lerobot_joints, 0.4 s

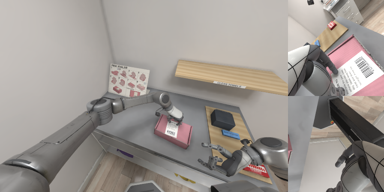R joints -62 89 5 127 -32 46 -68, 250 -301 188, 55 82 -13, -67 35 -65, 36, tips 13 14 134, 16 87 135, 7 47 80, -11 43 71. L joints 70 4 -76 61 -79 53 115, 476 -263 89, 8 -7 -99, 49 87 -2, 21, tips 14 -25 134, 17 -76 136, 7 -47 80, -11 -44 71. Torso joints 777. Base. Head -7 42. Camera 136 -14 682, 73 -9 -68, -12 -99 0
{"right_j1.pos": -62.3, "right_j2.pos": 88.8, "right_j3.pos": 4.6, "right_j4.pos": 127.1, "right_j5.pos": -32.2, "right_j6.pos": 46.5, "right_j7.pos": -68.1, "right_grip.pos": 35, "right_thumb_x.pos": 12.7, "right_thumb_y.pos": 14.5, "right_thumb_z.pos": 133.8, "right_index_x.pos": 16.3, "right_index_y.pos": 87.0, "right_index_z.pos": 135.3, "right_middle_x.pos": 6.9, "right_middle_y.pos": 47.3, "right_middle_z.pos": 80.3, "right_ring_x.pos": -10.8, "right_ring_y.pos": 43.3, "right_ring_z.pos": 71.3, "left_j1.pos": 69.9, "left_j2.pos": 3.8, "left_j3.pos": -76.0, "left_j4.pos": 60.6, "left_j5.pos": -79.4, "left_j6.pos": 53.2, "left_j7.pos": 115.2, "left_grip.pos": 20, "left_thumb_x.pos": 14.3, "left_thumb_y.pos": -24.6, "left_thumb_z.pos": 134.0, "left_index_x.pos": 16.6, "left_index_y.pos": -76.1, "left_index_z.pos": 135.5, "left_middle_x.pos": 6.9, "left_middle_y.pos": -47.0, "left_middle_z.pos": 80.3, "left_ring_x.pos": -10.9, "left_ring_y.pos": -43.6, "left_ring_z.pos": 71.0, "t1.pos": 776.8, "forward.pos": 0.0, "left.pos": 0.0, "turn_left.pos": 0.0, "pan.pos": -6.9, "tilt.pos": 42.3}

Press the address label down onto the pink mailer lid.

{"right_j1.pos": -62.3, "right_j2.pos": 88.8, "right_j3.pos": 4.6, "right_j4.pos": 127.1, "right_j5.pos": -32.2, "right_j6.pos": 46.5, "right_j7.pos": -68.1, "right_grip.pos": 35, "right_thumb_x.pos": 12.5, "right_thumb_y.pos": 14.4, "right_thumb_z.pos": 133.8, "right_index_x.pos": 16.2, "right_index_y.pos": 86.8, "right_index_z.pos": 135.3, "right_middle_x.pos": 6.9, "right_middle_y.pos": 47.2, "right_middle_z.pos": 80.3, "right_ring_x.pos": -10.8, "right_ring_y.pos": 43.3, "right_ring_z.pos": 71.4, "left_j1.pos": 70.0, "left_j2.pos": 1.7, "left_j3.pos": -75.3, "left_j4.pos": 56.7, "left_j5.pos": -77.4, "left_j6.pos": 55.7, "left_j7.pos": 109.9, "left_grip.pos": 21, "left_thumb_x.pos": 14.4, "left_thumb_y.pos": -23.8, "left_thumb_z.pos": 134.1, "left_index_x.pos": 16.3, "left_index_y.pos": -76.1, "left_index_z.pos": 135.4, "left_middle_x.pos": 6.8, "left_middle_y.pos": -46.5, "left_middle_z.pos": 80.5, "left_ring_x.pos": -10.9, "left_ring_y.pos": -43.6, "left_ring_z.pos": 71.1, "t1.pos": 776.6, "forward.pos": 0.0, "left.pos": -0.1, "turn_left.pos": 0.0, "pan.pos": -6.7, "tilt.pos": 42.4}
